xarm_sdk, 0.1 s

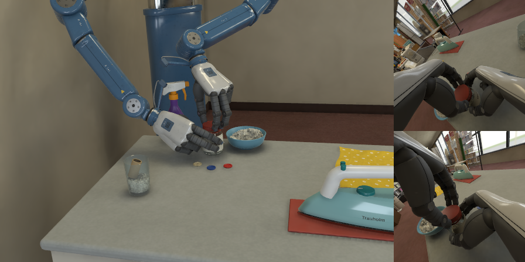R 590 -274 927, 10 81 -57, 99 -12 0, 63, tips 21 24 177, 33 108 178, 9 108 178, -14 61 79, -31 60 72. L 590 -269 992, 1 1 -100, -100 -8 -1, 51, tips 22 -30 176, 34 -102 178, 8 -103 178, -15 -61 80, -31 -59 72. Camera 1716 -980 1468, -81 47 -36, 52 85 -5
right.set_servo_cartesian([589.8, -274.4, 926.9, -179.6, -55.0, 82.8])
right.set_gripper_position(391)
right.move_thumb(21.5, 24.2, 176.6)
right.move_index(33.3, 108.3, 177.9)
right.move_middle(8.5, 108.1, 177.9)
right.move_ring(-14.2, 61.0, 79.0)
right.move_little(-31.4, 59.9, 71.8)
left.set_servo_cartesian([590.1, -269.2, 991.8, -179.6, 0.8, -85.2])
left.set_gripper_position(320)
left.move_thumb(22.4, -29.7, 176.4)
left.move_index(33.8, -101.9, 177.8)
left.move_middle(8.4, -102.8, 177.5)
left.move_ring(-14.7, -60.6, 79.7)
left.move_little(-31.4, -59.4, 72.4)

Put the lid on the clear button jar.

right.set_servo_cartesian([589.6, -273.4, 926.0, -179.7, -54.9, 82.9])
right.set_gripper_position(300)
right.move_thumb(23.1, 62.1, 167.6)
right.move_index(31.7, 87.8, 174.0)
right.move_middle(8.2, 88.9, 171.8)
right.move_ring(-14.3, 61.3, 78.6)
right.move_little(-30.9, 59.8, 71.8)
left.set_servo_cartesian([591.7, -267.9, 989.5, -180.0, 0.1, -108.8])
left.set_gripper_position(230)
left.move_thumb(24.6, -65.5, 166.4)
left.move_index(31.8, -82.9, 172.8)
left.move_middle(8.7, -85.8, 171.4)
left.move_ring(-14.2, -60.3, 79.0)
left.move_little(-30.7, -59.3, 72.4)
